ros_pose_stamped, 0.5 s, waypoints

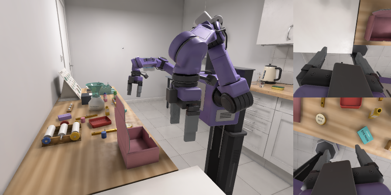R 461 -222 166, 14 16 -98, 59 -81 -5, 82. L 399 430 240, 0 0 -100, 0 -100 0, 94. Base. Camera 577 813 447, -19 -94 -28, -98 19 1
right_pose: {position: {x: 0.4614, y: -0.2221, z: 0.1656}, orientation: {x: -0.946, y: -0.305, z: -0.093, w: 0.057}}
right_gripper: {position: 0.0820}
left_pose: {position: {x: 0.3992, y: 0.4301, z: 0.2398}, orientation: {x: 1.000, y: 0.000, z: 0.000, w: 0.000}}
left_gripper: {position: 0.0940}
base: {forward: 0.0000, left: 0.0000, turn_left: 0.000}

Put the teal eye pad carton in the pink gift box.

right_pose: {position: {x: 0.5320, y: -0.3445, z: 0.1169}, orientation: {x: -0.851, y: -0.495, z: -0.152, w: 0.089}}
right_gripper: {position: 0.0780}
left_pose: {position: {x: 0.3991, y: 0.4305, z: 0.2397}, orientation: {x: 1.000, y: 0.000, z: 0.001, w: 0.000}}
